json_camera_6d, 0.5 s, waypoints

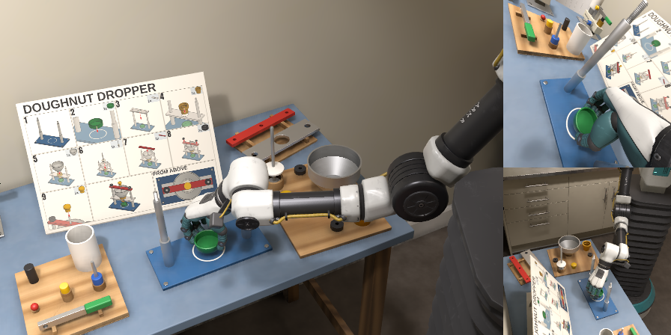R -96 158 1342, 5 77 63, -90 -23 36, 50, tips 15 14 124, 21 78 125, 4 80 125, -12 74 121, -27 74 109. Base. Camera 1000, -5 -77 -63
{"arm": {"position": [-0.096, 0.158, 1.342], "rotation": [-0.426, 0.589, -0.687, -0.903, -0.232, 0.361], "gripper": 0.050, "thumb": [0.015, 0.014, 0.124], "index": [0.021, 0.078, 0.125], "middle": [0.004, 0.080, 0.125], "ring": [-0.012, 0.074, 0.121], "little": [-0.027, 0.074, 0.109]}, "base": [0.000, 0.000, 0.000]}

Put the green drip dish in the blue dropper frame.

{"arm": {"position": [-0.096, 0.167, 1.349], "rotation": [-0.426, 0.589, -0.687, -0.903, -0.228, 0.365], "gripper": 0.035, "thumb": [0.015, 0.029, 0.122], "index": [0.021, 0.070, 0.124], "middle": [0.004, 0.073, 0.124], "ring": [-0.012, 0.072, 0.122], "little": [-0.027, 0.074, 0.109]}, "base": [0.000, 0.000, 0.001]}
